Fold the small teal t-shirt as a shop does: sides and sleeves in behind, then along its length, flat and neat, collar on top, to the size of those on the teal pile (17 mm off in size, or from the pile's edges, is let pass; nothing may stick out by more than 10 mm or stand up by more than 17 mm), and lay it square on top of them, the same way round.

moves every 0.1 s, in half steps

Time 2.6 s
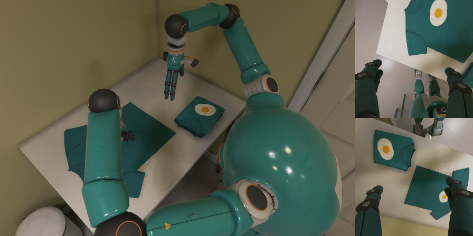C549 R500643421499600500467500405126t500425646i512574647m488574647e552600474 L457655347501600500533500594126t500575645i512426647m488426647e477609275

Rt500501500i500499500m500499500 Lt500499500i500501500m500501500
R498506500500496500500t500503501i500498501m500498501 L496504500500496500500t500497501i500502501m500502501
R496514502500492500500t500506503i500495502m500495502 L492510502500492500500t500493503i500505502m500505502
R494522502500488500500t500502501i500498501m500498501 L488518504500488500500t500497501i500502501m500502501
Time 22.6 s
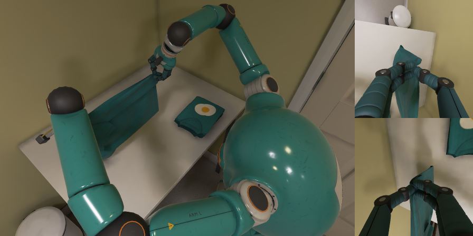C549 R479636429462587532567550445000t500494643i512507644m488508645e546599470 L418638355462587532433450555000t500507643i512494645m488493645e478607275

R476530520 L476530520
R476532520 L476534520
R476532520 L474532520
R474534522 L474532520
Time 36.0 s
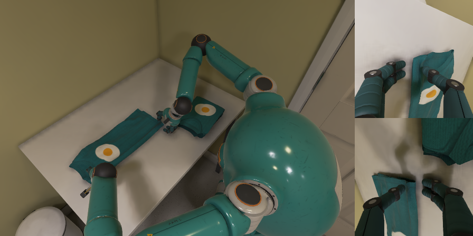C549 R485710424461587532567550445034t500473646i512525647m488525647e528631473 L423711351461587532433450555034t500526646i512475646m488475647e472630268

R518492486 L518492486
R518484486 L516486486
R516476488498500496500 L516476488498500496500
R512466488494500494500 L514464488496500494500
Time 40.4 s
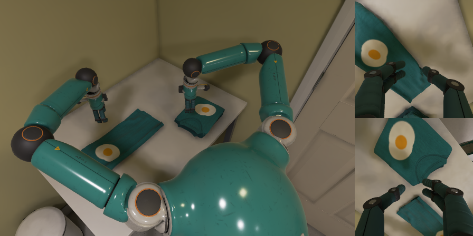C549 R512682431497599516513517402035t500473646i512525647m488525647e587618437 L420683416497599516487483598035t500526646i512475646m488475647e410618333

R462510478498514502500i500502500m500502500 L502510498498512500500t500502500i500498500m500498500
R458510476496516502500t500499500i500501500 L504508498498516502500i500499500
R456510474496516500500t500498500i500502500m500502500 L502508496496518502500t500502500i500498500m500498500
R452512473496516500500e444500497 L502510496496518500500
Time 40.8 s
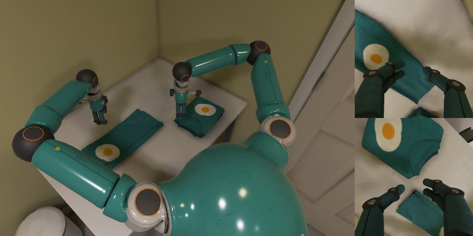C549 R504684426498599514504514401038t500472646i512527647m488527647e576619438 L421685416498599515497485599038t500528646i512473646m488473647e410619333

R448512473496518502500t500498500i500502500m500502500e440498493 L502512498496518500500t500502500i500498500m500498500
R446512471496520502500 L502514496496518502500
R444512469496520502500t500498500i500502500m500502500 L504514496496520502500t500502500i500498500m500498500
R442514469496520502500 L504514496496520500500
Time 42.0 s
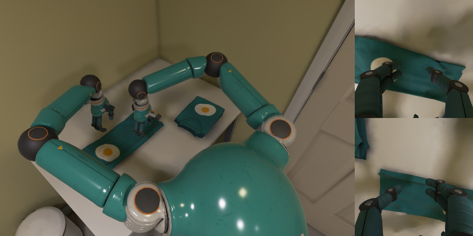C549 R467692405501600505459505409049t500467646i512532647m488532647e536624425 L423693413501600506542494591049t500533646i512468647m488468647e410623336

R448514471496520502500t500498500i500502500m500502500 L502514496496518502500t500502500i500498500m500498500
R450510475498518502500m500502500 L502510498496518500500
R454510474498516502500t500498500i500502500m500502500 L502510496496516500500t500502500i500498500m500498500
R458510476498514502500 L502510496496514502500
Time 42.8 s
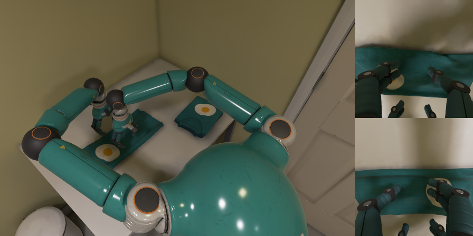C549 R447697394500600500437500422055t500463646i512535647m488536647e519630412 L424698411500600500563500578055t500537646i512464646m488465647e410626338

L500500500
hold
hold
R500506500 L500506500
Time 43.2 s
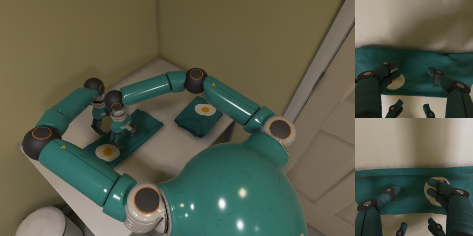C549 R446697393500600500436500423055t500463646i512535647m488536647e519630411 L424698411500600500563500577055t500537646i512464646m488465647e410626339

R500512500 L500512500e502498504
R502516500 L500516500
R502518500 L500518500
R500522500 L500522498
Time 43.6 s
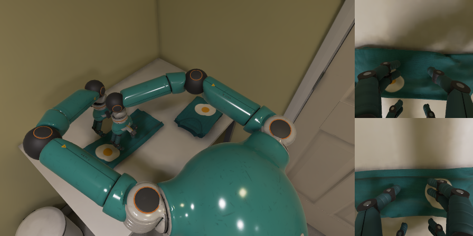C549 R446700393500600500436500423055t500463646i512535647m488536647e519632411 L424701411500600500563500577055t500537646i512464646m488465647e410627339

R500522500 L500522500
R502522498 L500524500
R502522498 L502524500
R500522500 L502522500
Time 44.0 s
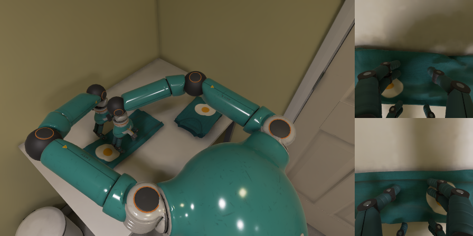C549 R446705393500600500436500423055t500463646i512535647m488536647e518635412 L424706411500600500563500577055t500537646i512464646m488465647e410629340

R500522500 L500522500
R500522500 L498520500
R502520500 L500518500
R502516500 L500516500
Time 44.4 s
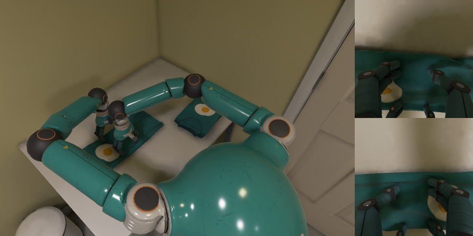C549 R446710393500600500436500423055t500463646i512535647m488536647e518638412 L424711411500600500563500577055t500537646i512464646m488465647e410631340

R500512500 L500514500
L500508500
R500502500
R500502500i500501500
Rm500501500
L500502500m500499500
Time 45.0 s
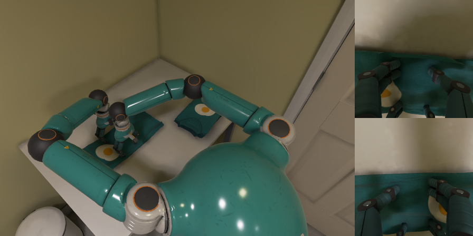C549 R447711393500600500436500423055t500463646i512535647m488535647e518638412 L424713411500600500563500577056t500537646i512464646m488464647e410632341

R500504500
Rt500501500i500499500m500499500 L500504500m500501500
R500504500t500504500i500497500m500497500 Lt500496500i500503500m500503500
Rt500508498i500494499m500494499 Lt500492498i500506499m500506499
Rt500510498i500493499m500493499 Lt500489498i500508499m500508499
Rt500510498i500492499m500492499 Lt500489498i500509499m500510499
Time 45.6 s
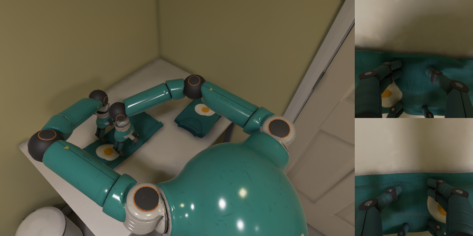C549 R446712392500600500436499423046t500469644i512532646m488532646e518639412 L424713411500600500563500577046t500530644i512468646m488468646e410632341

Rt500507499i500493499m500493499 Lt500492499i500507499m500508499
Rt500504500m500494500 Li500505500m500506500
Ri500496500 L500502502t500498500
Lt500500501
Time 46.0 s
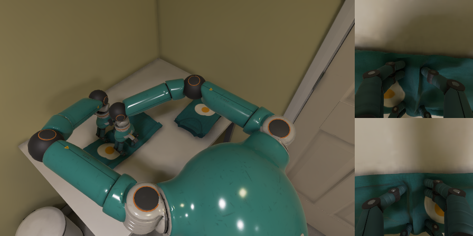C549 R446712393500600500436500423034t500475644i512526645m488526646e518639412 L424713411500600500563500577032t500523644i512475646m488474646e410632341

Rt500500501 Lt500502501m500501500
Rt500501500i500498500m500498500 Lt500503502i500498501m500499501
Rt500504500i500496500m500496500 Lt500504501i500499501m500500501
Rt500506499i500495500m500495500 Lt500501501i500501501m500502501
Rt500510497i500491498m500491498 Lt500497500i500503500m500502500
Rt500509497i500491498m500491498 Lt500491498i500506499m500506499
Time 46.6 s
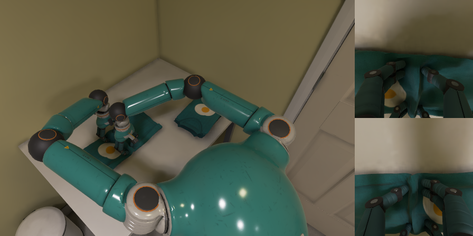C549 R446712393500600500436500423024t500480643i512521645m488522645e518639412 L424713411500600500563500577033t500525645i512475647m488474646e410632341

Rt500505499i500495499m500494499 Lt500488497i500509498m500509498
Rt500501501i500498501m500498501 Lt500488497i500509498m500510498
Rt500498502i500501501m500500501 Li500507498
Ri500501501m500501501 Lt500497500i500504500m500504500
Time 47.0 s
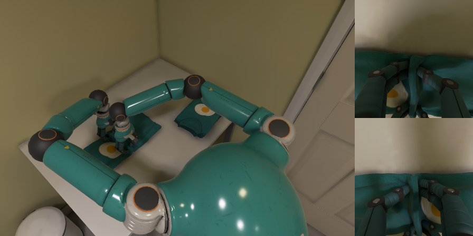C549 R447712393500600500436500423016t500484643i512517645m488517645e518639412 L424713411500600500563500577011t500512642i512484644m488484645e410632341

Rt500498502i500501501 Lt500501501i500501501
Rt500498501m500501501 Lt500502502m500500501
Rt500498501i500501501 Lt500502502i500499501
Lt500502501m500499501
Rt500498501
Lm500500501
Rt500501500i500499500m500499500 Lt500501501
R500504500 Lt500501501i500500501
Rt500507498i500495499m500495499 Lt500499500i500501500m500501500
Rt500514495i500489497m500489497 L500504500t500494498i500505499m500505499
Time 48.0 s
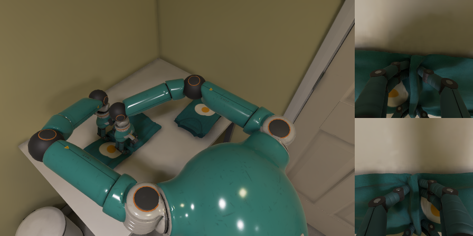C549 R447712393500600500436500423013t500485644i512515645m488515645e518639412 L424713411500600500563500577013t500514645i512484646m488484646e410632341

Rt500516493i500487496m500487496 Lt500490496i500508497m500508497
Rt500513494i500488496m500488496 Lm500507498
Rt500516492i500486495m500486495 Lt500486494i500511496m500512496
Rt500517491i500486494m500486494 Lt500482490i500515494m500515494
Rm500486494 Lt500482490m500515494
Rt500518491i500486494 Lt500482490i500515494m500515494
Rm500486494
hold
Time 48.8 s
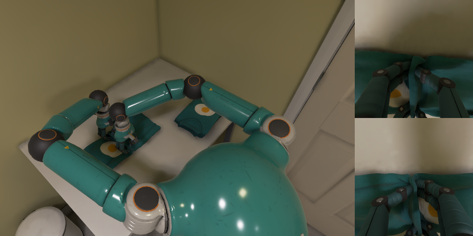C549 R447712393500600500436500423002t500491643i512510644m488510645e518639412 L424713411500600500563500577002t500509643i512490645m488489645e410632341

Rm500485494
hold
Lt500481490
R500498500i500485494 L500498500
R500492500t500518490 L500490500
R500484500 L500484500
R500476500t500519490m500485493 L500478502i500515494m500515494
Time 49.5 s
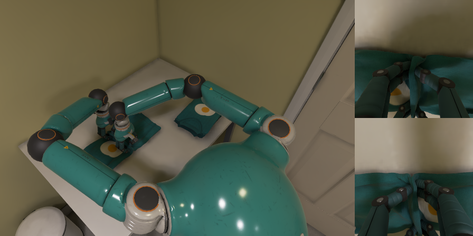C549 R447710393500600500436500423002t500491643i512509645m488510645e518638412 L424712411500600500563500577002t500508643i512489645m488489645e410632340

R500472500i500485493 L500472502
R500470500 L498468500
R500466500e502476498 L498466500i500516493m500515493
R500466498e500476496 L500466500t500481489
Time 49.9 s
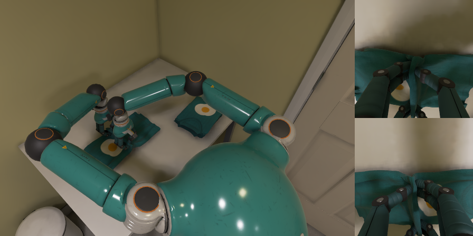C549 R447704393500600500436500423002t500491643i512509645m488510645e519634412 L424706411500600500563500577002t500509643i512490645m488490645e410629339

R500466498e502476496 L500466500
R500464500e504478498 L500464500
R500466502 L500466500
R500468500 L500468500
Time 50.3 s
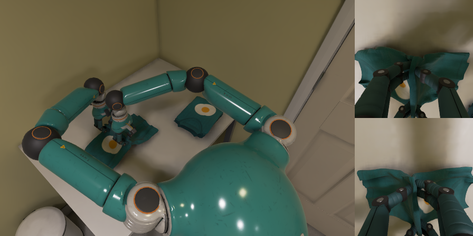C549 R447696393500600500436500423002t500491643i512509645m488510645e519629411 L424697411500600500563500577002t500509643i512490645m488490645e410626338

R500468500 L500468500
R500470500 L500472500
R500474500 L500474500
R500478500 L500478500e504484496
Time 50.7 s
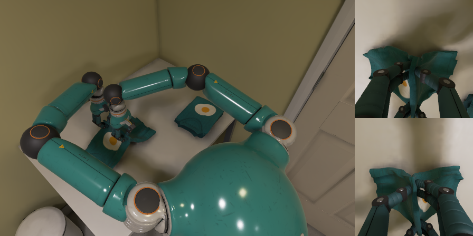C549 R447689393500600500436500423002t500491643i512509645m488510645e520626411 L424691411500600500563500577002t500509643i512490645m488490645e411623338

R500484500 L500484500
R500492500 L500492500
hold
hold
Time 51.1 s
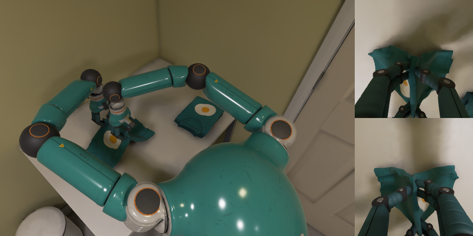C549 R447687393500600500436500423002t500491643i512509645m488510645e520625411 L424688411500600500563500577002t500509643i512490645m488490645e411621338

L500500500
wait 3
R502492498 L500492498
R502482498 L502484498
R502476498 L502476498
R502474498 L502474498
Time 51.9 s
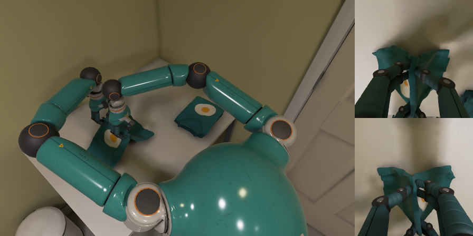C549 R447684392500600500436500423002t500491643i512509645m488510645e520624411 L424685411500600500563500577002t500509643i512490645m488490645e411620337

R504472498 L504472498
R504470498 L504470496
R504466496e504478494 L504466496
R504464496e504478494 L504464498
